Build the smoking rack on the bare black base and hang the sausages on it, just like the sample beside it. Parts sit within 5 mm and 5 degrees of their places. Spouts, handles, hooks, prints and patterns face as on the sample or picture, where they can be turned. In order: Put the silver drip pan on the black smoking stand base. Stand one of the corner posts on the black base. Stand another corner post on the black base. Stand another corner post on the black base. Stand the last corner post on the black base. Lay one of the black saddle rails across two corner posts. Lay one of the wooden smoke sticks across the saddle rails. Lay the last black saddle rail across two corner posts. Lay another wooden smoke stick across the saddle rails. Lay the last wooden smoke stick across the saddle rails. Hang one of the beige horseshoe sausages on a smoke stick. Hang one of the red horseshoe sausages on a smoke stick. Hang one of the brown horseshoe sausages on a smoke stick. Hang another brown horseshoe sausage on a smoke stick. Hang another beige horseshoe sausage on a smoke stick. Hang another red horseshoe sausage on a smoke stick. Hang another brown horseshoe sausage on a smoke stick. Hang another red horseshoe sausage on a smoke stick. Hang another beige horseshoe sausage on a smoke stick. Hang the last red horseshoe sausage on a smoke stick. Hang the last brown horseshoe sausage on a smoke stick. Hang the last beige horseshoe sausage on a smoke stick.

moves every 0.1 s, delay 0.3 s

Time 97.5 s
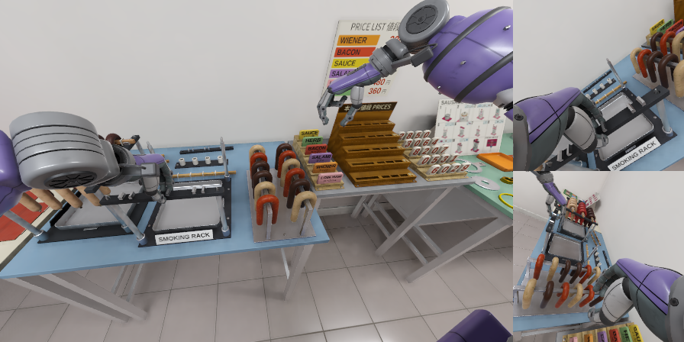C540 R554548364500600500408500539030t515524624i524570625m507569625r490540566e606525295 L445574319498600504511504401018t515471624i524439625m506439625r490458556e391521243

Li500498500m500497500r500501504
Li500498500r500501505
Lm500498500r500501505
L500494500r500501506
L500484500
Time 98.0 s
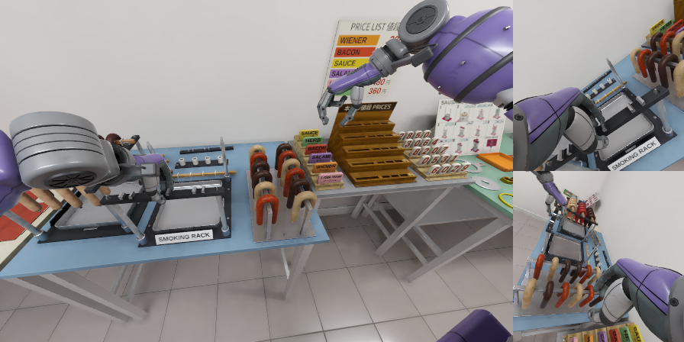C540 R554548364500600500408500539030t515524624i524570625m507569625r490540566e606525295 L445574319498600504511504401023t515473624i524435625m506435625r490458557e391521243

L503476505e504485504
L509474514e511483512
L516479524r500500501e517487522
L521489532e522493529
L520500531500500499500e522499528
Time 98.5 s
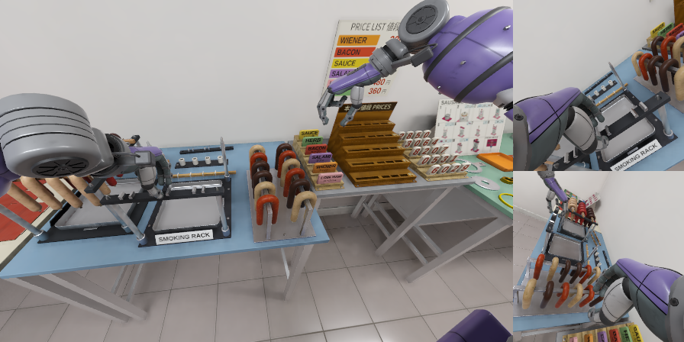C540 R554548364500600500408500539030t515524624i524570625m507569625r490540566e606525295 L446570319498600504511504401025t515473624i524433625m506433625r490460565e392518243

L516509524
L509511514
L503506505
hold
L500500500
